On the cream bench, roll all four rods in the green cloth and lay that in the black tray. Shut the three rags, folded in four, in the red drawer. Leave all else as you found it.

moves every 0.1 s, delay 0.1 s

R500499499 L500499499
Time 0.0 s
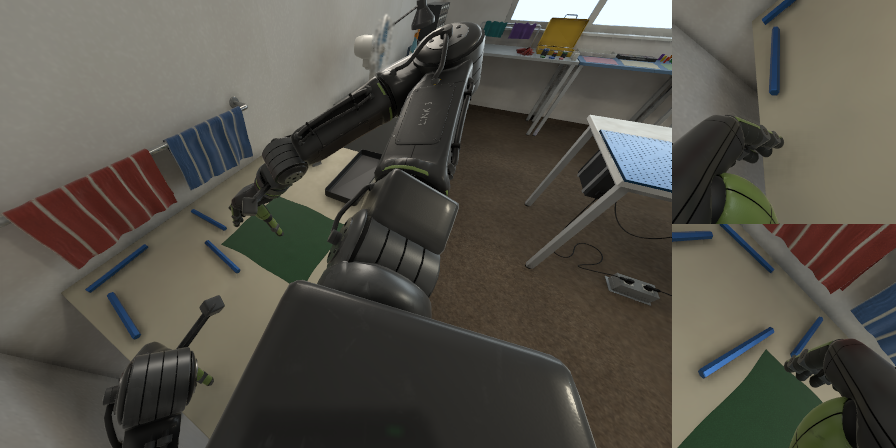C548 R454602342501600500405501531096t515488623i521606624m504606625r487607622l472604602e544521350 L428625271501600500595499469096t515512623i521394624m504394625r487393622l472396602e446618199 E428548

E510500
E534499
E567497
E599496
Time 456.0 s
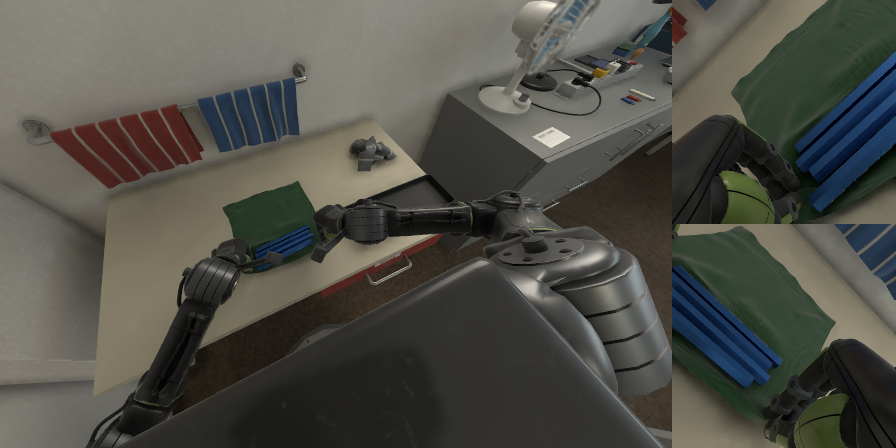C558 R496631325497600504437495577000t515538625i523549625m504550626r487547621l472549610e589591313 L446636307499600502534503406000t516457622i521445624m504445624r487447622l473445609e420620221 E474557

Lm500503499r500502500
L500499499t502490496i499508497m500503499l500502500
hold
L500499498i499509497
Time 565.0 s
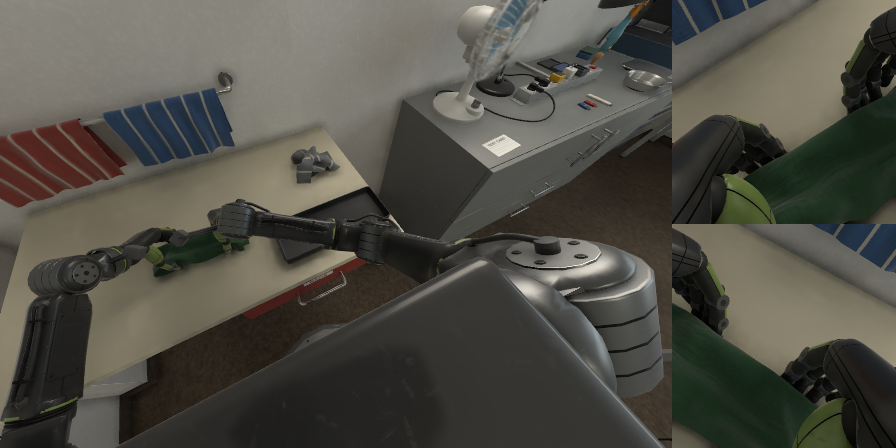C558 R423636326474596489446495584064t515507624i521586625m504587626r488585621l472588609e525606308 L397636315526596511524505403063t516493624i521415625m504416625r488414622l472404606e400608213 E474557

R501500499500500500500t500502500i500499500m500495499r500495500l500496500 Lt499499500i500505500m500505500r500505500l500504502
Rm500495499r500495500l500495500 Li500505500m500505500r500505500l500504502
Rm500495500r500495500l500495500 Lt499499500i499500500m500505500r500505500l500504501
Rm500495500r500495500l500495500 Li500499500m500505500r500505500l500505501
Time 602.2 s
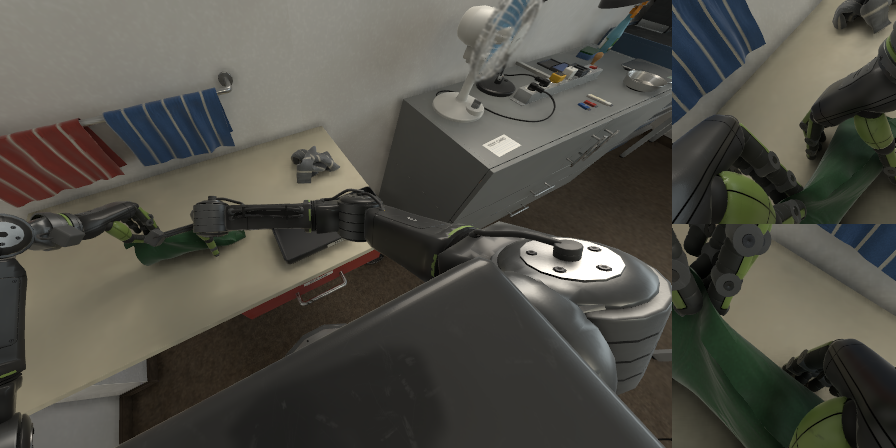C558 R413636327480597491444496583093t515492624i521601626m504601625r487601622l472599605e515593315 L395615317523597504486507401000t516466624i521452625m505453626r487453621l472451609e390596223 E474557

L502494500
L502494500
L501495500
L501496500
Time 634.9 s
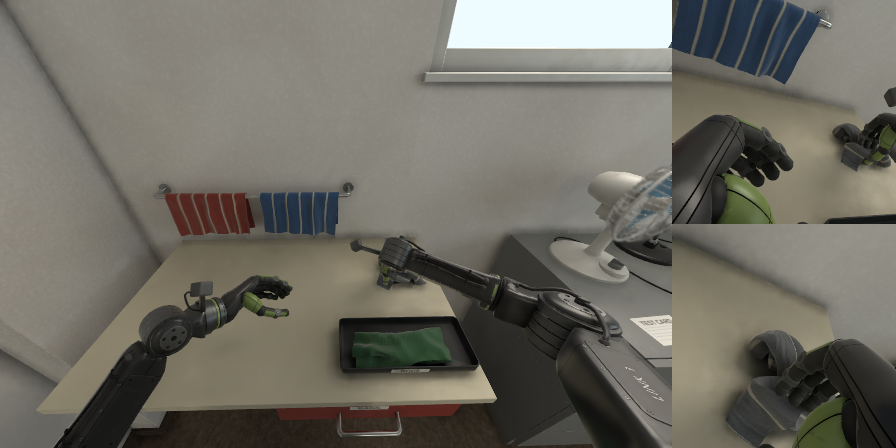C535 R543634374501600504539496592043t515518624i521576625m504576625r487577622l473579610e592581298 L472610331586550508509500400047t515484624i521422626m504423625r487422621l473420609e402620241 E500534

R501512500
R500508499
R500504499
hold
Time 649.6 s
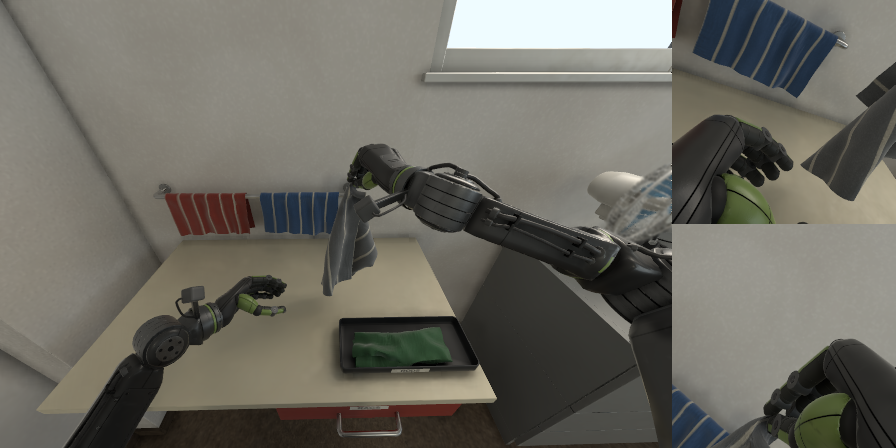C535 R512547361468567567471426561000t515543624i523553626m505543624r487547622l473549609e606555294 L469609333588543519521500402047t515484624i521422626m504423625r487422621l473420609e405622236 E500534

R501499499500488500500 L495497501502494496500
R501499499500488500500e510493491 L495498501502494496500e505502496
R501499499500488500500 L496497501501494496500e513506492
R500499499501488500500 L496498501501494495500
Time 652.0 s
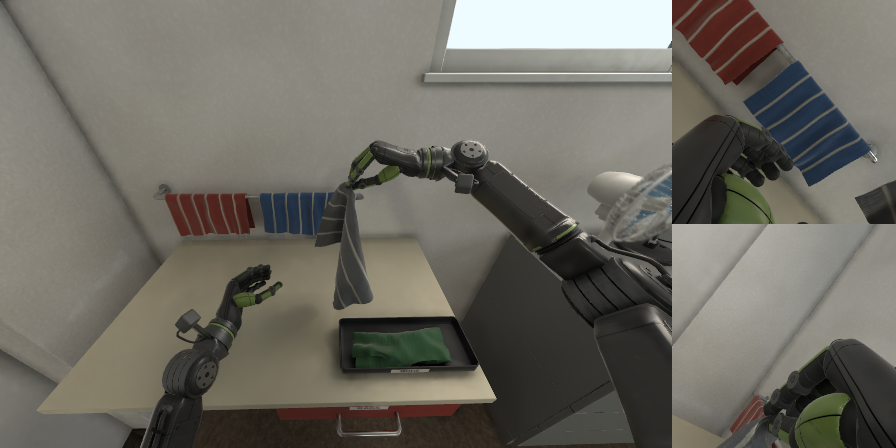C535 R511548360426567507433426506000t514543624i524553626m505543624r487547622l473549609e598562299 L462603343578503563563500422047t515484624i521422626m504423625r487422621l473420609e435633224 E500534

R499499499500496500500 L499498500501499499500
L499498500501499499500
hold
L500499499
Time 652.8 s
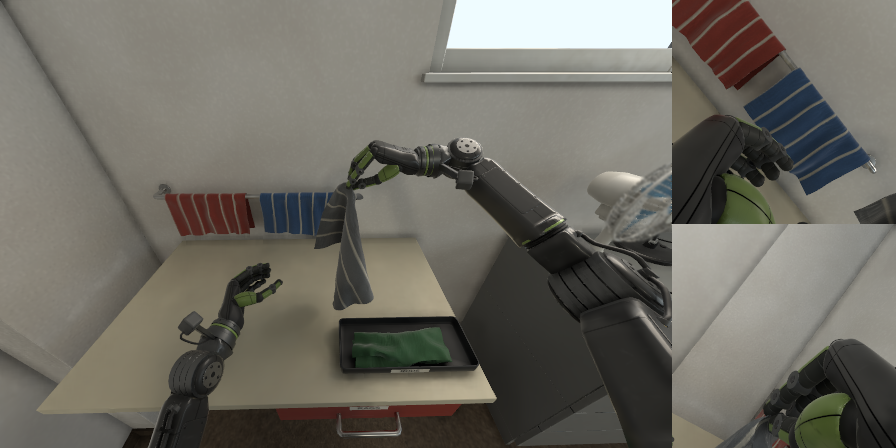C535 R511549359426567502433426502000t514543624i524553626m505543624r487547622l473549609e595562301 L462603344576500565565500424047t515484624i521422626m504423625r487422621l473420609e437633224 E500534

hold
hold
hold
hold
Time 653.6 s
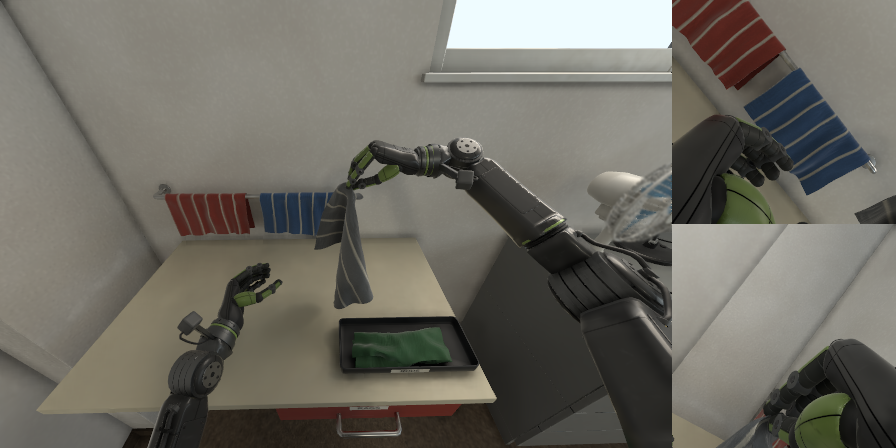C535 R511549359426567502433426502000t514543624i524553626m505543624r487547622l473549609e595562301 L462603344576500565565500424047t515484624i521422626m504423625r487422621l473420609e437633224 E500534

L507494508500503500500e490499515
L510492512500503501500e488499520
L513492514499503501500e489498524
L514491515499504501500
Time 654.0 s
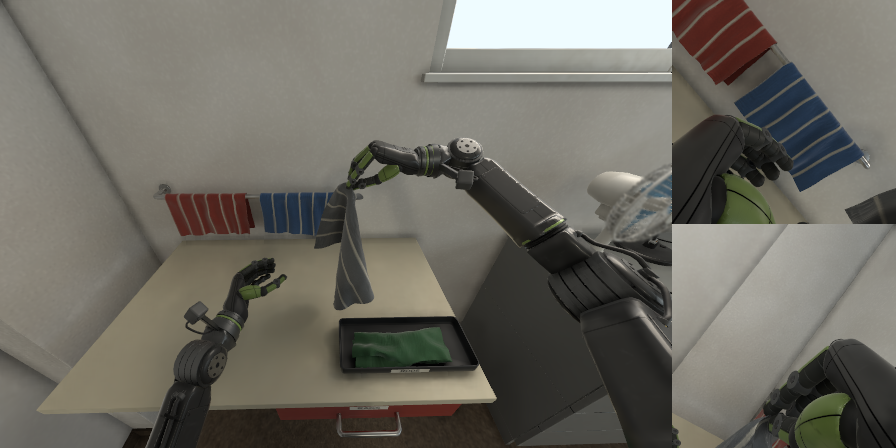C535 R511549360426567502433426502000t514543624i524553626m505543624r487547622l473549609e595562301 L465601347578500562562500422047t515484624i521422626m504423625r487422621l473420609e433633230 E500534

L516491515499505501500e493497526
L517492514499504501500e493496526
L517493514499504502500
L517492513499504502500
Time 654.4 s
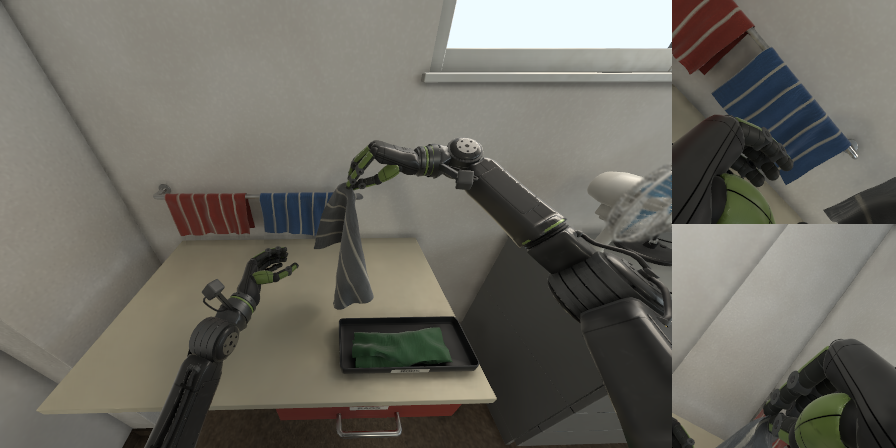C535 R511549359426567502433426502000t514543624i524553626m505543624r487547622l473549609e595562300 L472598354582502557557500418047t515484624i521422626m504423625r487422621l473420609e430632241 E500534

L518493513499504502500
L520494512499504502500
L520495511e505495521
L520496510499502501500e503495519
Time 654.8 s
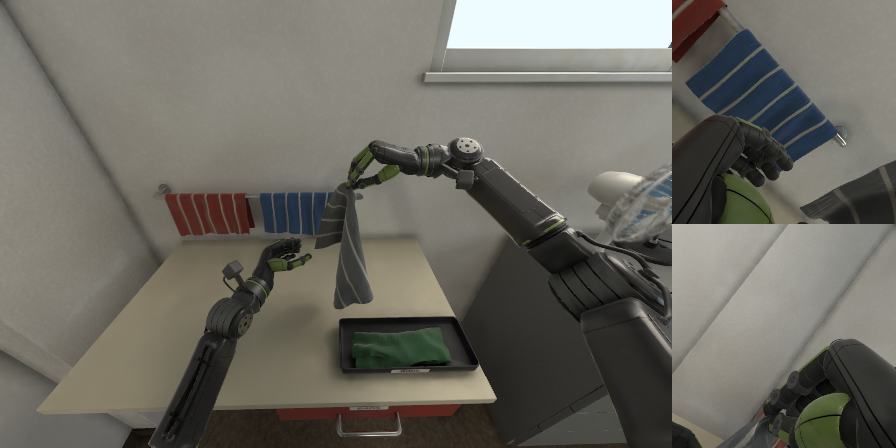C535 R511549359426567502433426502000t514543624i524553626m505543624r487547622l473549609e595562300 L481595360585506552552500414047t515484624i521422626m504423625r487422621l473420609e431630251 E500534

L519497508e503495516
L517499506e504496512
L512499504e503497509
L508499502e502498506
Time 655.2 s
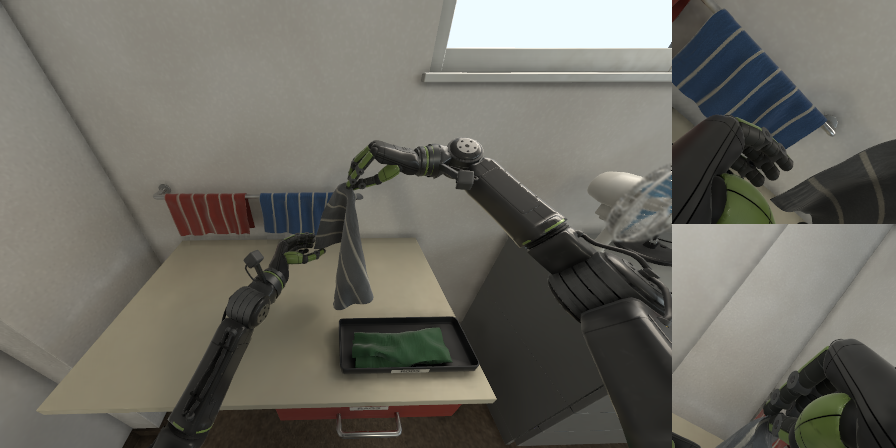C535 R511549359426567502433426502000t514543624i524553626m505543624r487547622l473549609e595562300 L489595364586507550550500413047t515484624i521422626m504423625r487422621l473420609e432628258 E500534

Le501499504
hold
hold
hold
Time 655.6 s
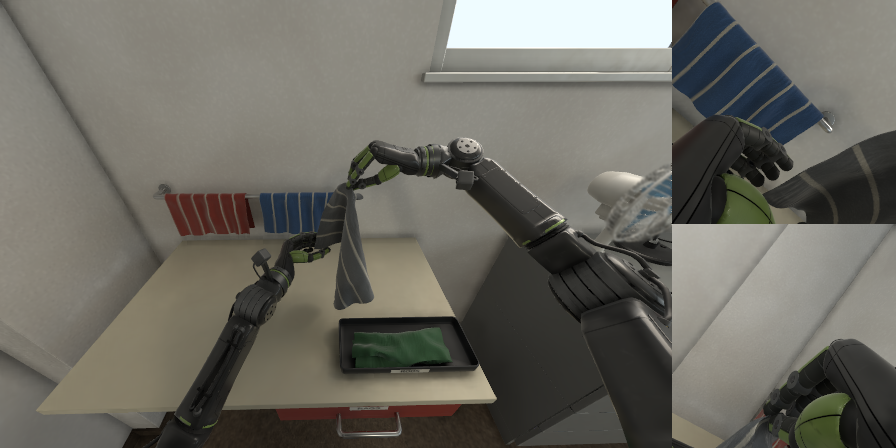C535 R511549359426567502433426502000t514543624i524553626m505543624r487547622l473549609e595562300 L492595365586507550550500413047t515484624i521422626m504423625r487422621l473420609e433628259 E500534

L500499499
Lt500494500i500506500m500505500r500505500l500505500
hold
Li500506500m500505500r500505500l500505500
Lt500496500i500507500m500505500r500505500l500505500
Lt500496500i500506500m500505500r500505500l500505500
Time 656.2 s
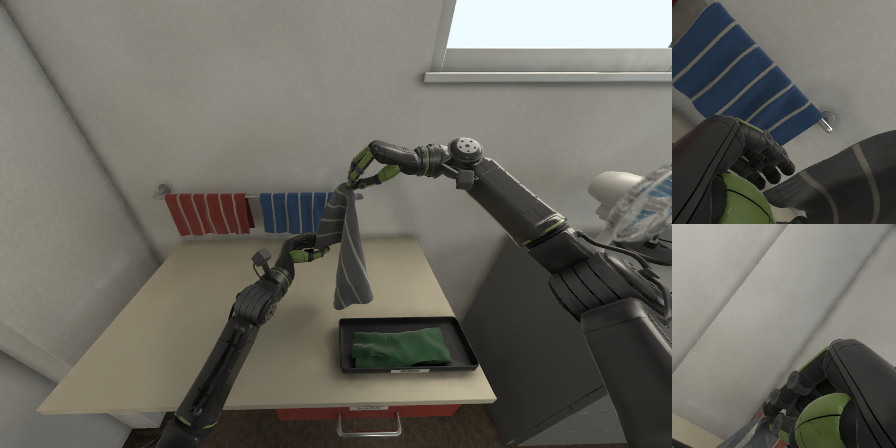C535 R511549359426567502433426502000t514543624i524553626m505543624r487547622l473549609e595562300 L492595365586507550550500413036t515479624i521428626m504427625r488426621l473425609e433628259 E500534

Li500507500m500505500r500505500l500505500
Lt500496500i500507500m500505500r500505500l500505500
Lt500496500i500507500m500505500r500505500l500505500
Lt500496500i500507500m500505500r500505500l500505500
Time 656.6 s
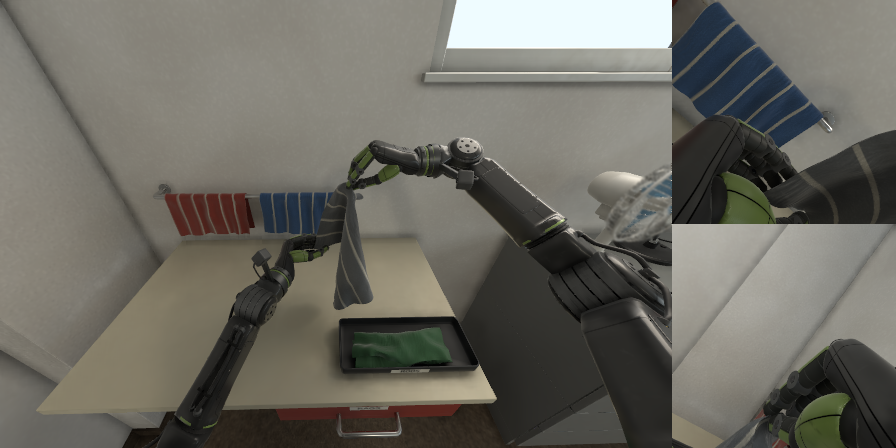C535 R511549359426567502433426502000t514543624i524553626m505543624r487547622l473549609e595562300 L492595365586507550550500413025t515475624i521436626m504433625r488432621l473431609e433628259 E500534

Lt500495500i500507500m500505500r500505500l500505500
Lt500495500i500507500m500505500r500505500l500505500
Lt500495500i500507499m500506500r500505500l500505500
Lt500495500m500506500r500505500l500505500
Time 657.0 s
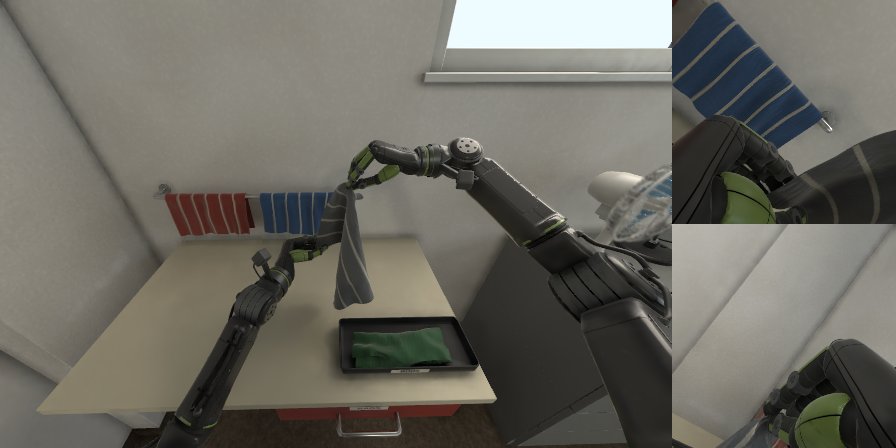C535 R511549359426567502433426502000t514543624i524553626m505543624r487547622l473549609e595562300 L492595365586507550550500413013t515469624i521444626m504439626r488439621l473437609e433628259 E500534

Lt500495500i500504499m500506500r500505500l500505500
Lt500495500i500505499m500506500r500505500l500505500
Lt500495500m500506500r500505500l500505500
Lt500494500m500506500r500505500l500505500
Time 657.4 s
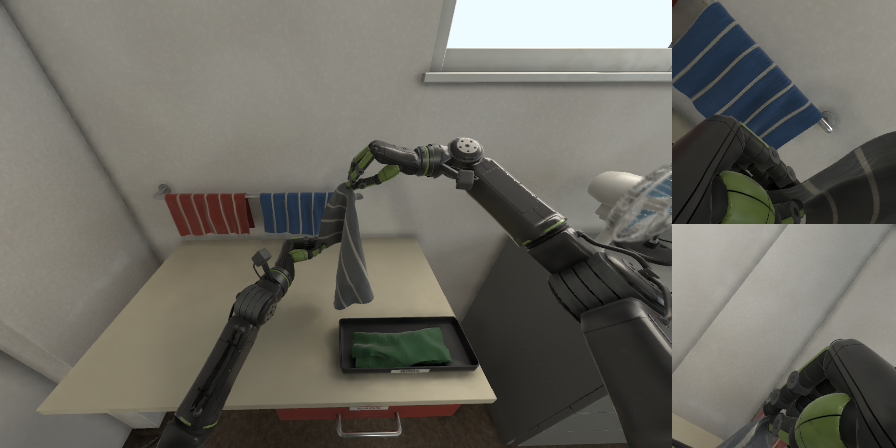C535 R511549359426567502433426502000t514543624i524553626m505543624r487547622l473549609e595562300 L492595365586507550550500413001t515464625i521450625m504447626r487445622l472443609e433628259 E500534

Lt500493499m500505499r500505500l500505500
Lt500491499r500505500l500505500
Lt500490497i499505498r500504500
Lt501480493i498511496m501505498
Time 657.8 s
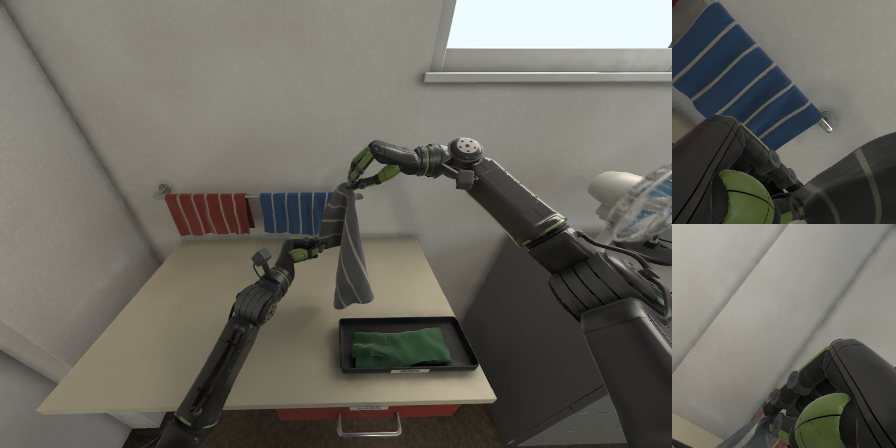C535 R511549359426567502433426502000t514543624i524553626m505543624r487547622l473549609e595562300 L492595365586507550550500413000t515463626i522449626m504452626r487451622l472449609e433628259 E500534

Lt503471487i497517493m501508496
Lt503468485i497519492m501509495
hold
hold
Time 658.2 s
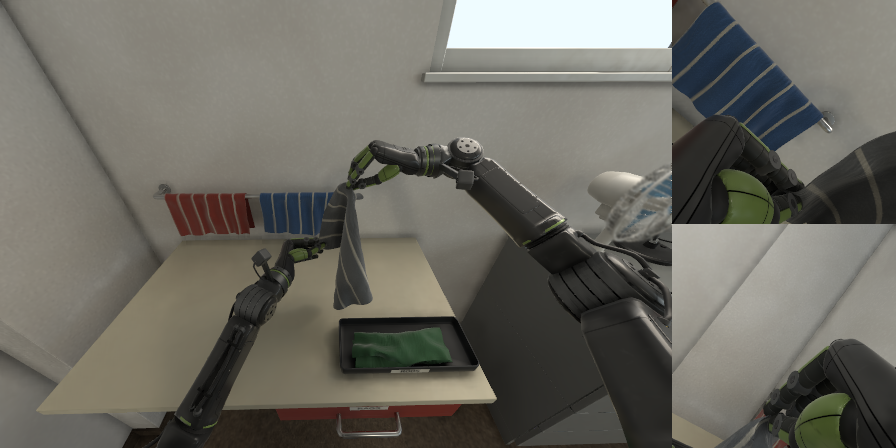C535 R511549359426567502433426502000t514543624i524553626m505543624r487547622l473549609e595562300 L492595365586507550550500413000t515459625i523450626m503453625r487453622l472451609e433628259 E500534

hold
hold
hold
hold
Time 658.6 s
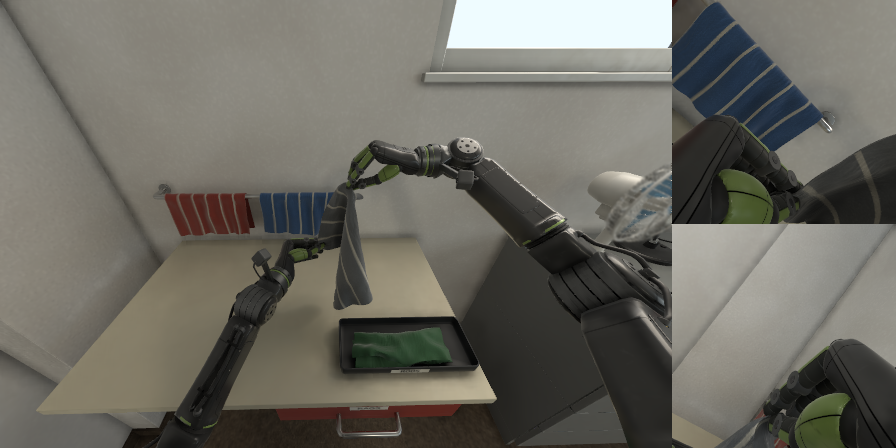C535 R511549359426567502433426502000t514543624i524553626m505543624r487547622l473549609e595562300 L492595365586507550550500413000t513458624i522451625m502453625r487453622l472451609e433628259 E500534

hold
hold
L496497499500500502500
R499499499501500500500 L492495499500501504500
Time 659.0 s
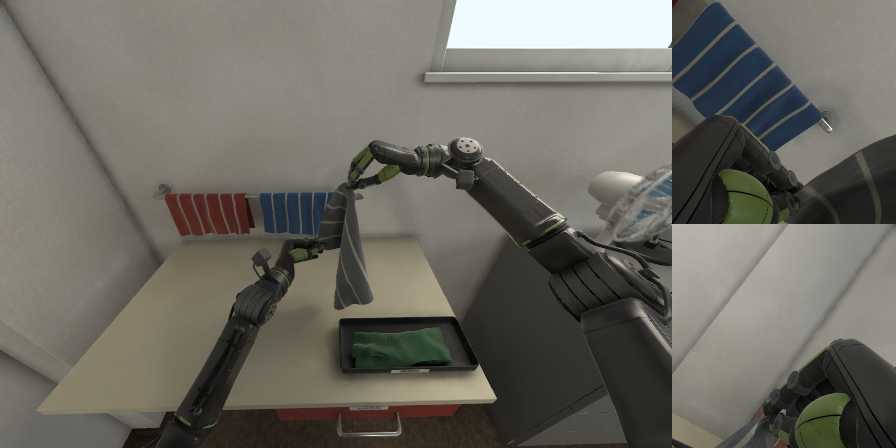C535 R511549359426567502433426502000t514543624i524553626m505543624r487547622l473549609e595562300 L492595365586507550550500413000t513458624i522451625m502453625r487453622l472451609e433628259 E500534

R498500499502500499500 L488493499501503507500
R498501499503500498500 L486492498501504509500
R498501499503500498500 L483490498501504511500
R498501499503500499500 L481489498500504513500
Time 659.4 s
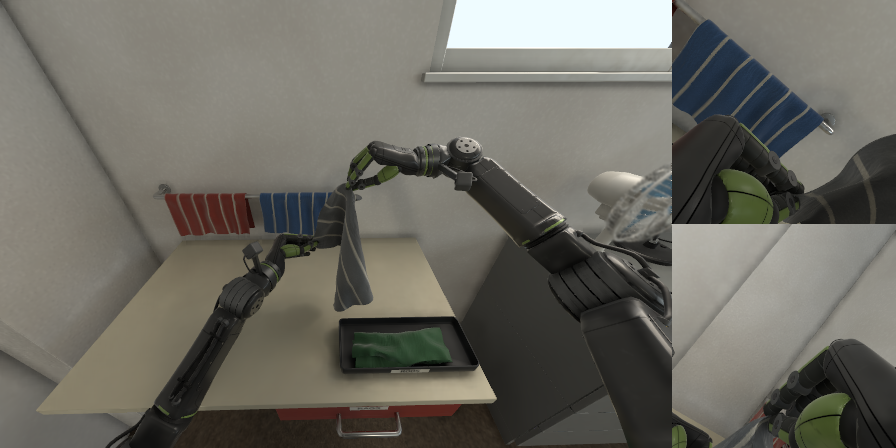C535 R510549360427568504432427499000t514543624i524553626m505543624r487547622l473549609e595562300 L486592364587517546546506411000t513458624i522451625m502453625r487453622l472451609e424624262 E500534

R499501499503500499500 L481487498501504513500e460473513
R499502499504500498500 L482487497501504513500e464473511
R499502499504501498500 L483486497502503514500e471475510
R499501499503501498500 L485486497502502514500
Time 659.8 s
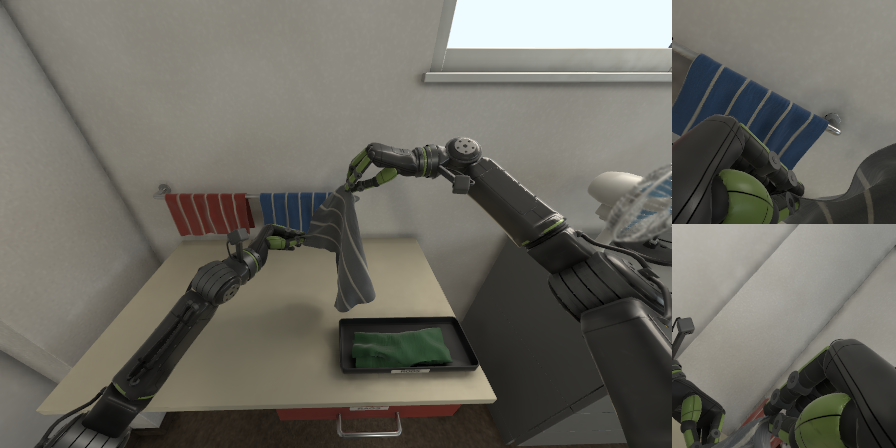C535 R510551360429570508430429496000t514543624i524553626m504543624r487547622l473549609e596562300 L478588364584534542539516409000t513458624i522451625m502453625r487453622l472451609e408614267 E500534

R499501499503500498500 L486485498502502514500
R499501499504500499500 L487485498502501514500
R499502499504500499500 L487485497503501514500
R500502499503500498500 L487484497503501514500
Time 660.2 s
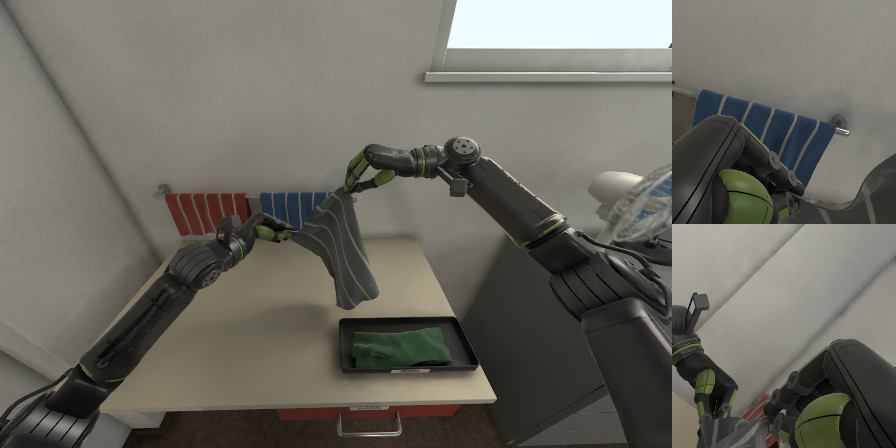C535 R509552360430571512428431493000t514543624i524553626m504544624r487547622l473549609e596562300 L472583363576550541532526409000t513458624i522451625m502453625r487453622l472451609e399604270 E500534

R499502499503500498500 L488484497503501513500
R499501499504500498500 L489484497503501513500
R499502499504500498500 L491483497503500514500
R499502499503501499500 L492483497503500514500
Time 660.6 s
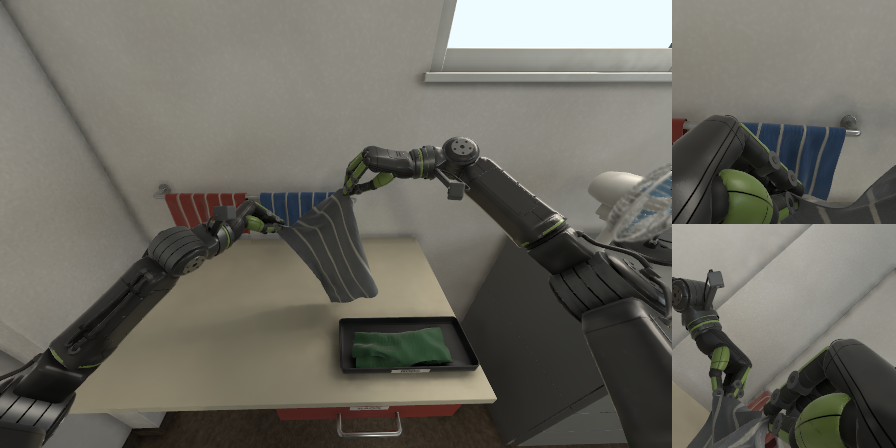C535 R509553361433572516426433489000t514544624i524553626m504544624r487547622l473549609e596562300 L466577363565562543524536410000t513457624i522451625m502453625r487453622l472451609e393595272 E500534

R500502499503501499500 L494483497503501514500
R500502499504500498500 L495483497504500514500
R499501499504500498500 L496483497504499513500
R499501499503501499500 L496483497504499513500
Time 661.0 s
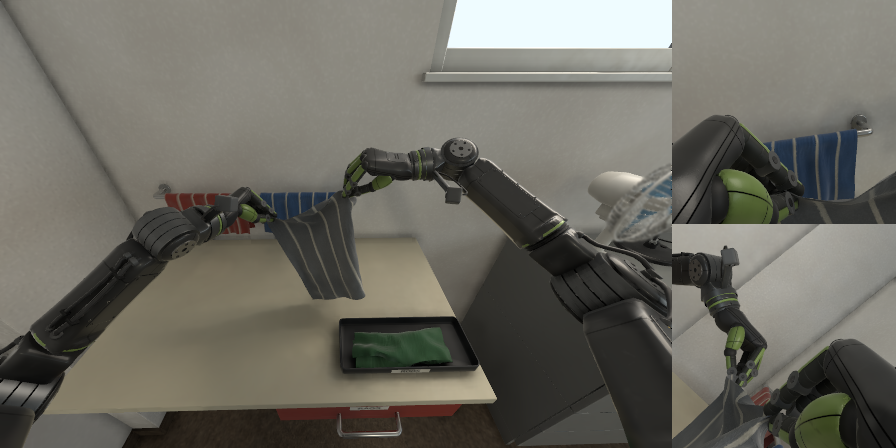C535 R509554361434573520425436486000t514544624i524553626m504544624r487547622l473549609e596562300 L463571362551572546515545412000t513457624i522451625m502452625r487453622l472451609e391588276 E500534

R500502499503501499500 L496483497505498513500
R500502499503500498500 L497484497505498513500
R499502499504500498500 L498483497505497513500
R499501499504501498500 L499483497506497513500
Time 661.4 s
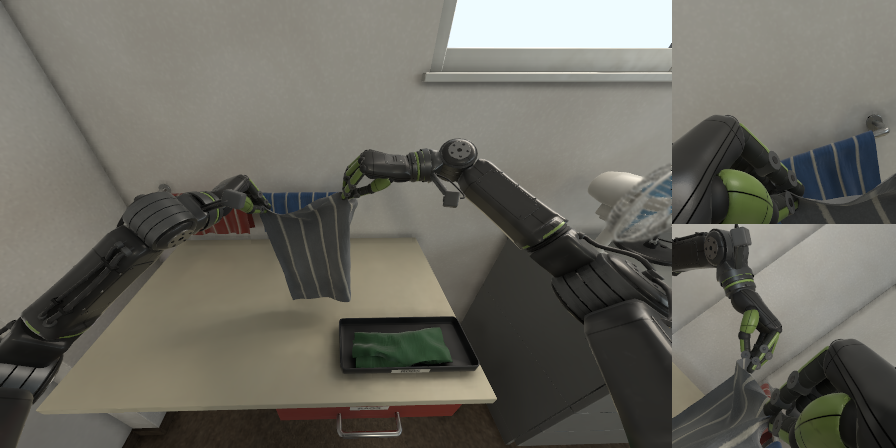C535 R508555361436573524423438484000t514544624i524553626m504544624r487547622l473549609e597562300 L460564361535578553508554416000t513457624i522451625m502452625r487453622l472451609e390582279 E500534

R500502499503501499500 L500485496505497511500
R500501499502500499500 L500487497504497509500
R499501499502500499500 L500490498503498507500
L501493498503499505500
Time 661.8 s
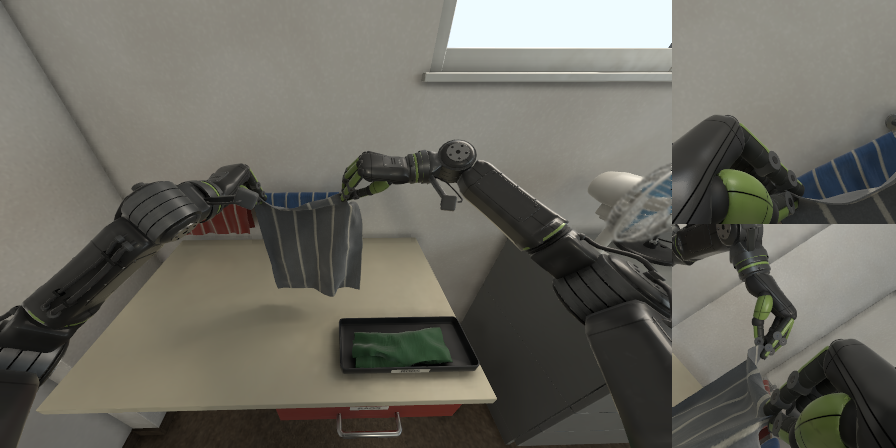C535 R508557361438573528422441482000t514544624i524553626m504544624r487547622l473549609e597562299 L459558361520578560503560420000t513457624i522451625m502452625r487453622l472451609e392578283 E500534

L501496498
L500498499500500501500
Le499496500
hold
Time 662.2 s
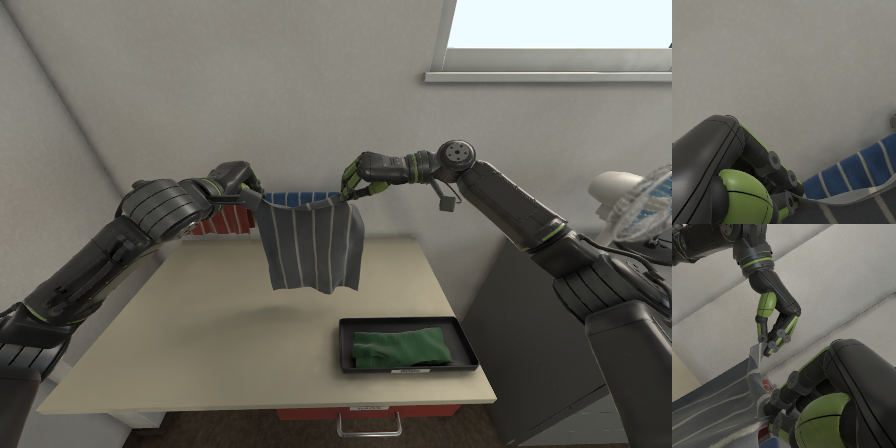C535 R508557361438573528421441481000t514544624i524553626m504544624r487547622l473549609e597562299 L459557361517578561501561421000t513457624i522451625m502452625r487453622l472451609e393577284 E500534

hold
hold
hold
hold
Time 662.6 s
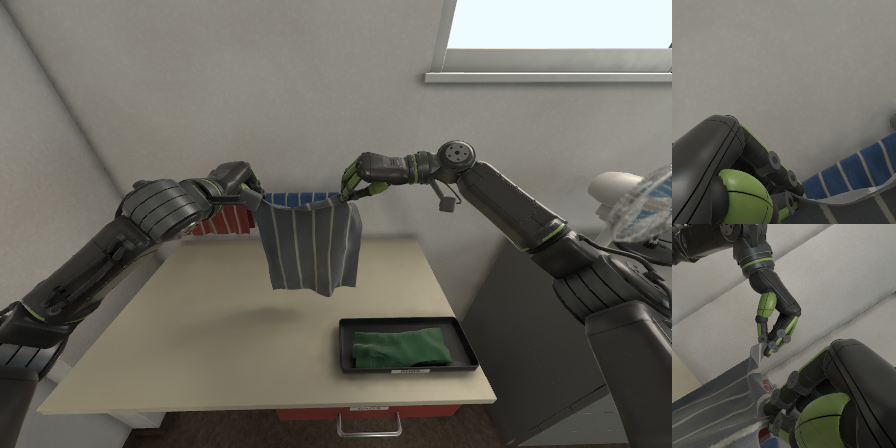C535 R508557361438573528421441481000t514544624i524553626m504544624r487547622l473549609e597562299 L459557361517578561501561421000t513457624i522451625m502452625r487453622l472451609e392576284 E500534

hold
hold
hold
hold
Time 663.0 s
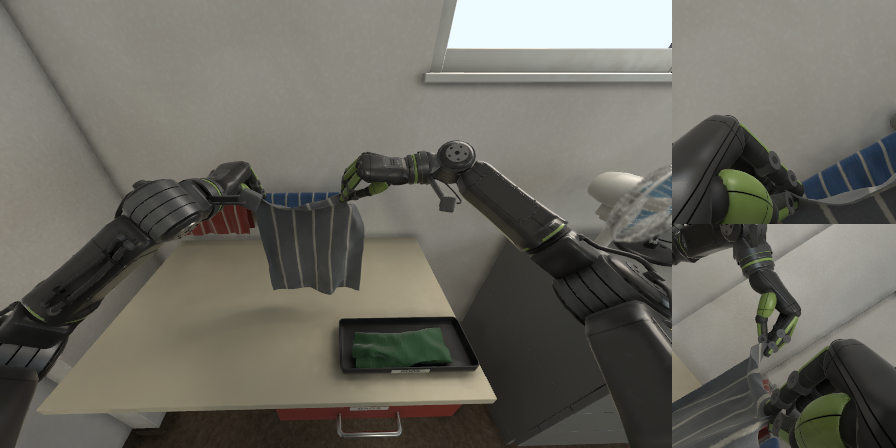C535 R508557361438573528421441481000t514544624i524553626m504544624r487547622l473549609e597562299 L459557361517578561501561421000t513457624i522451625m502452625r487453622l472451609e392576284 E500534

hold
hold
hold
hold
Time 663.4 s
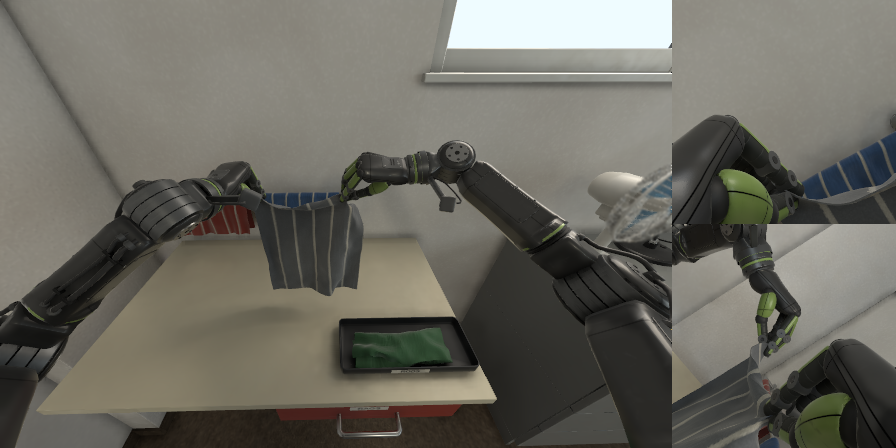C535 R508557361438573528421441481000t514544624i524553626m504544624r487547622l473549609e597562299 L459557361517578561501561421000t513457624i522451625m502452625r487453622l472451609e392576284 E500534

hold
hold
hold
hold
hold
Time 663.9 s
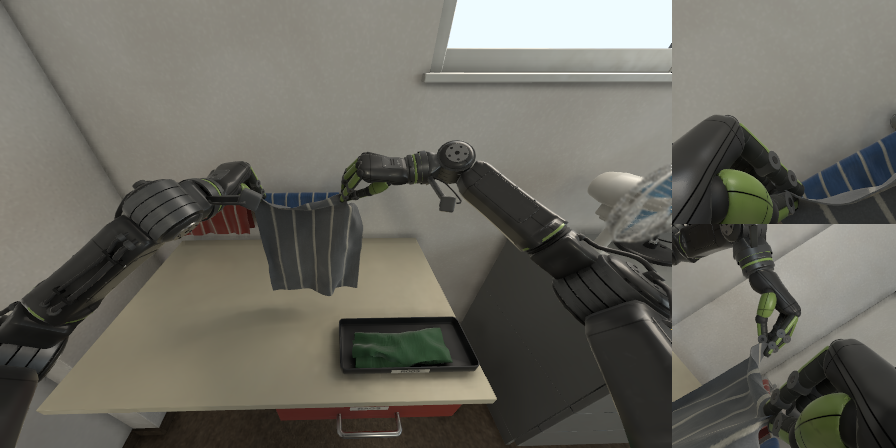C535 R508557361438573528421441481000t514544624i524553626m504544624r487547622l473549609e597562299 L459557361517578561501561421000t513457624i522451625m502452625r487453622l472451609e392576284 E500534

hold
hold
hold
hold
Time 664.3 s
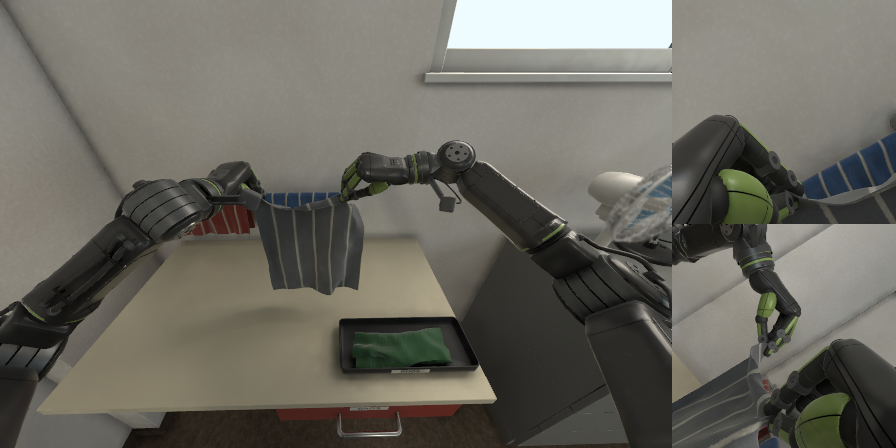C535 R508557361438573528421441481000t514544624i524553626m504544624r487547622l473549609e597562299 L459557361517578561501561421000t513457624i522451625m502452625r487453622l472451609e392576284 E500534

hold
R500503499499501501500 L502497498501500501500
R500508499498502501500 L503495498502499501500
R499513499496503502500 L504493498503498502500
R498517499495504504500e504511496 L505492499503498503500
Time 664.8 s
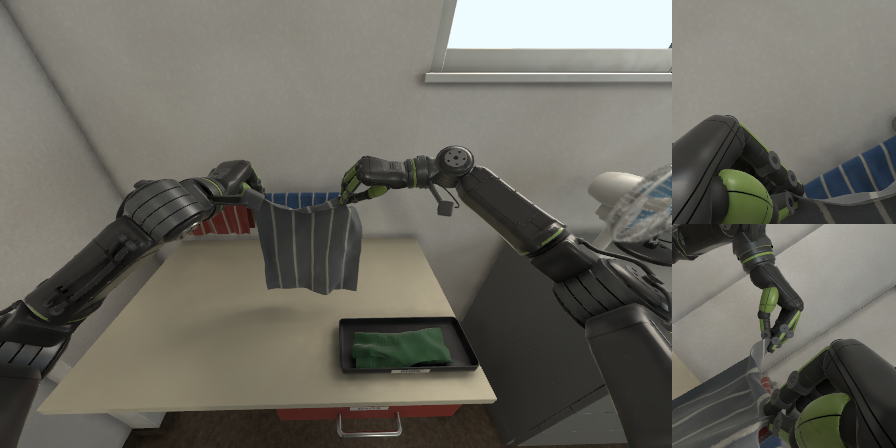C535 R507560361438573528422440484000t514544624i524553626m504544624r487547622l473549609e598564299 L460556361516577562501563422000t513457624i522451625m502452625r487453622l472451609e393576285 E500534

R496522499494506505500e505513495 L507490499504498503500
R493524499493507505500 L507489498504498503500
R490524499493507504500 L506488498504497503500
R487523499493507504500 L506488498505497503500
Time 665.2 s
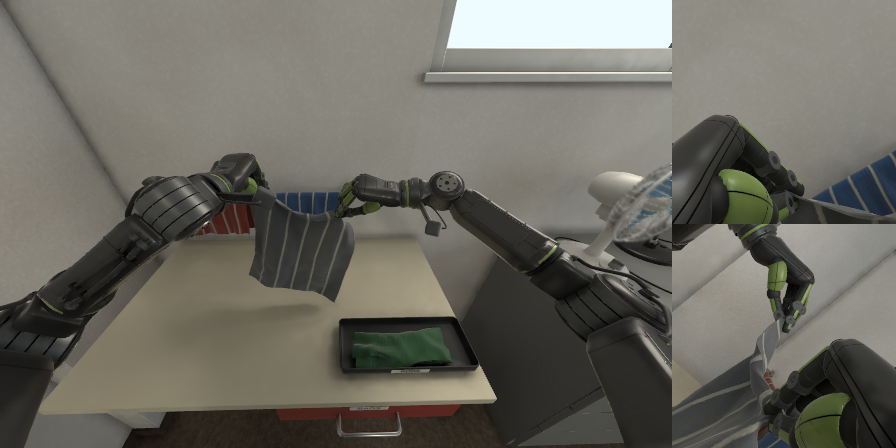C535 R505570362435572526425434498000t514544624i524553626m504544624r487547622l473549609e600569297 L462552361510574567500567426000t513457624i522451625m502452625r487453622l472451609e395575288 E500534

R483520499494507504500 L506488498505497503500
R481517499494506504500 L505489498504497504500
R481514498495505503500 L505489498504497503500
R483511498497505502500 L504491498504497502500
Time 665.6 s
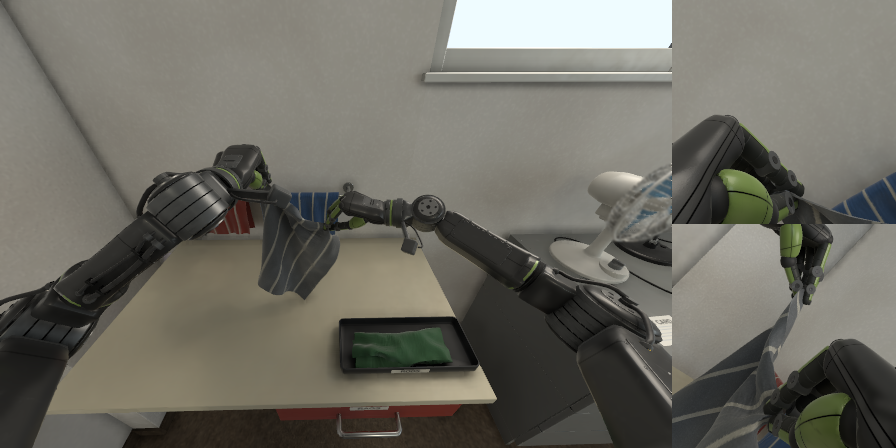C535 R497579362434571526430430512000t514544624i524553626m504544624r487547622l473549609e598575296 L464547361503569572500572431000t513457624i522451625m502452625r487453622l472451609e399573292 E500534

R486508498498504501500 L503493498503498502500
R491505499498502501500 L502495499
R496501499e498498502 L501497499501500501500
R499500499500501500500
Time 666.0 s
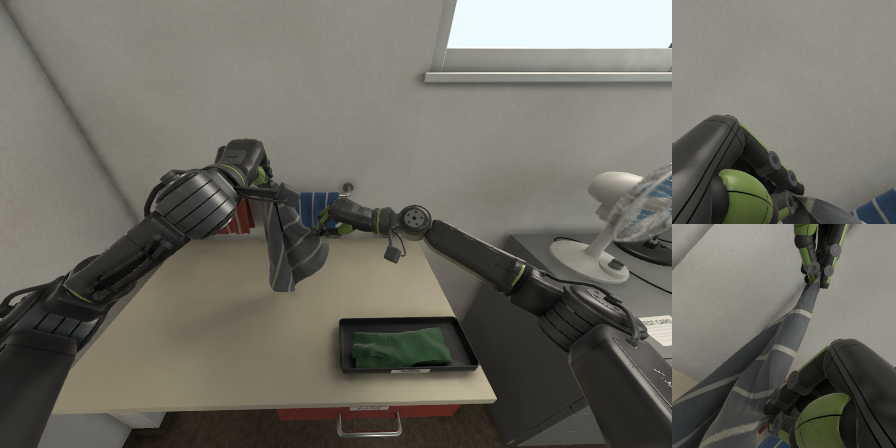C535 R492582361434570526431429517000t514544624i524553626m504544624r487547622l473549609e596576297 L465545361500567574501574433000t513457624i522451625m502452625r487453622l472451609e401572294 E500534

hold
R501498499
hold
hold
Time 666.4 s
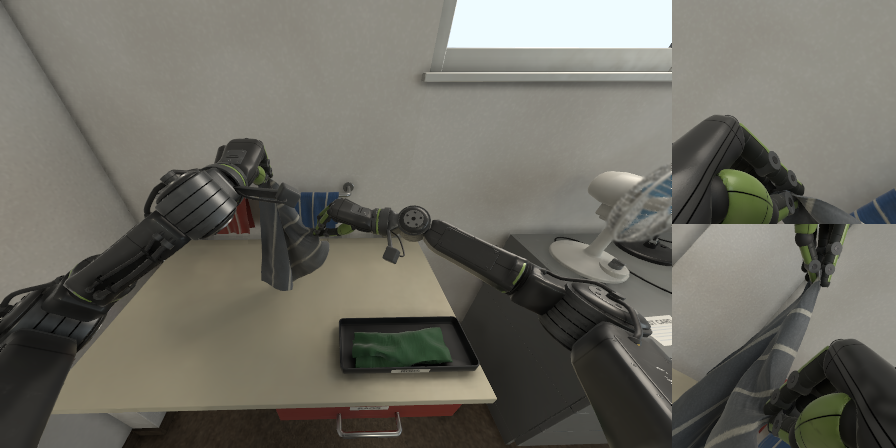C535 R492582361434570527432429518000t514544624i524553626m504544624r487547622l473549609e596575297 L465544361500566575500575434000t513457624i522451625m502452625r487453622l472451609e401572294 E500534

hold
hold
hold
hold
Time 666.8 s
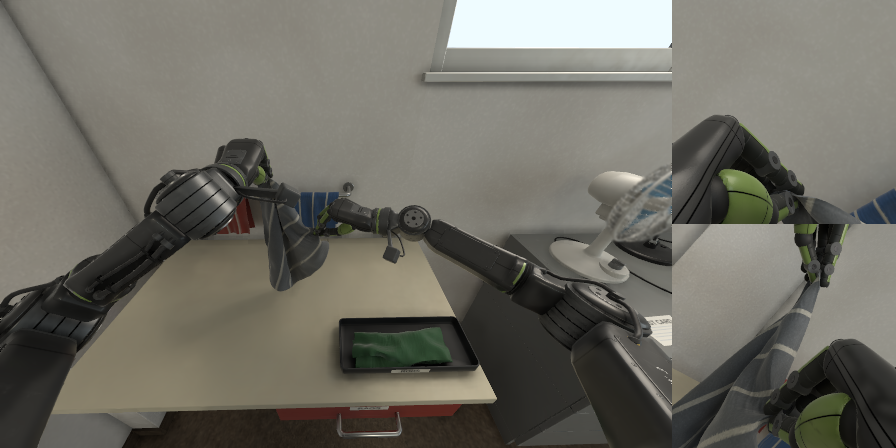C535 R492582362434570527431429518000t514544624i524553626m504544624r487547622l473549609e596575297 L465545361500567575500575433000t513457624i522451625m502452625r487453622l472451609e401572294 E500534

hold
hold
Rt504526487i496482492m500496497l499501501
Rt502512494i497493497m499507501r499509501l497508502
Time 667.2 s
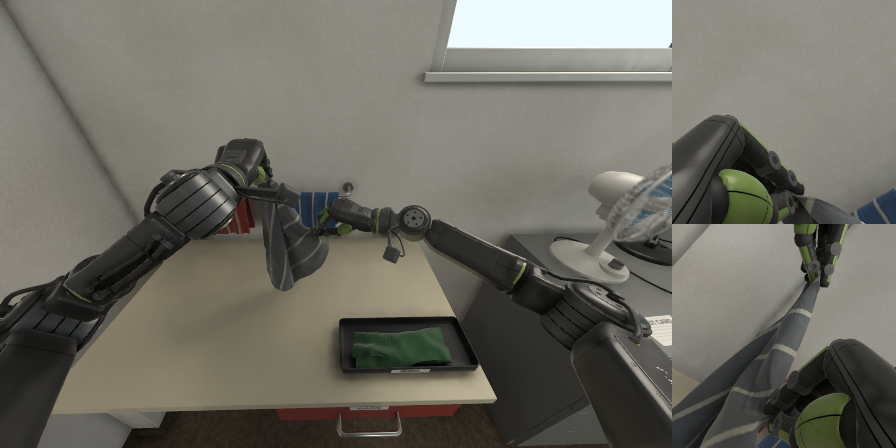C535 R492582362434570527431429518000t514544624i524553626m504544624r487547622l473549609e596575297 L465545361500567575500575433000t513457624i522451625m502452625r487453622l472451609e401572294 E500534

Rt501487501i499512500m499519502r498525503l497518502
Rt503475501i501520500m500531502r499525500l500525500
Rt502472502i499520499m500525502r500522499l501520499
Rt500478500i500517498m501513499r502511498l502512499
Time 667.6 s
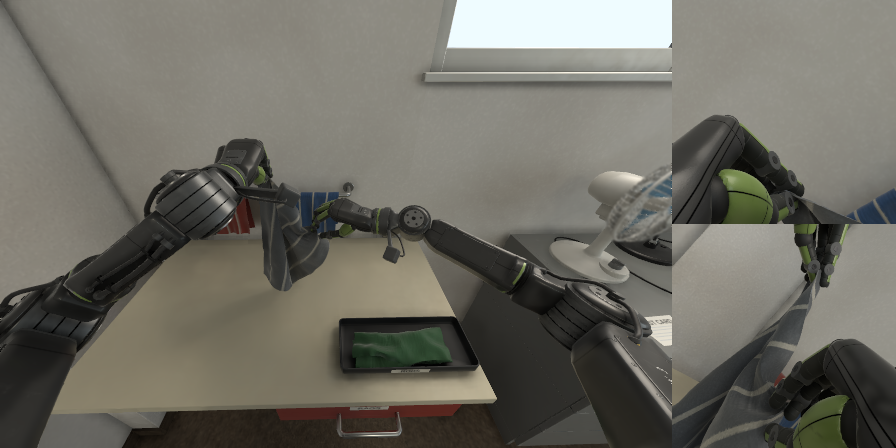C535 R492582362434570527431429518022t515530625i521567627m503567626r486570623l470569611e596575297 L465545361500567575500575433000t513457624i522451625m502452625r487453622l472451609e401572294 E500534

Rt500491499i500508499m501507499l502508499
Ri500503500r501502499
hold
hold
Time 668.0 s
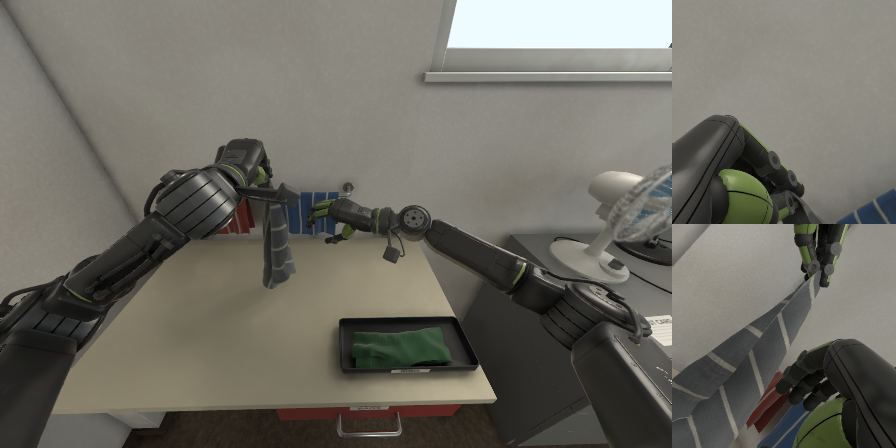C535 R492582362434570527432429518047t515516624i521578625m504577625r487578622l473580609e596575297 L465545361500567575500575433000t513457624i522451625m502452625r487453622l472451609e401572294 E500534

hold
hold
hold
hold
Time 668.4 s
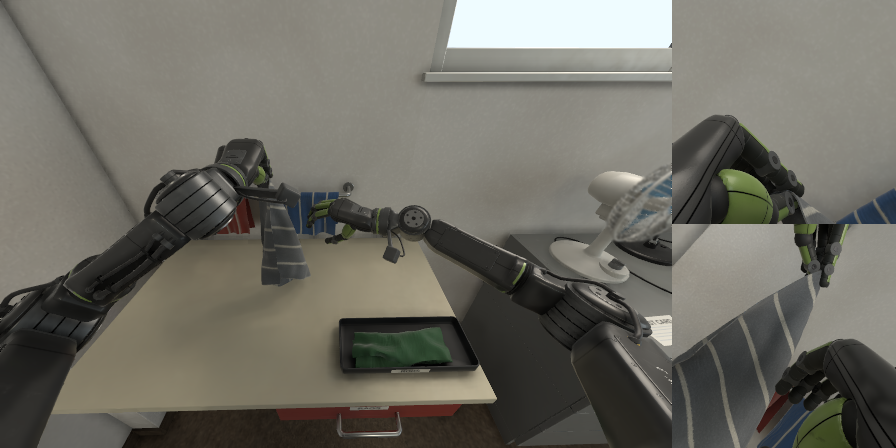C535 R492582362434570527432429518047t515516624i521578626m504578625r487578621l473580609e596575297 L465545361500567575500575433000t513457624i522451625m502452625r487453622l472451609e401572294 E500534

hold
hold
hold
hold
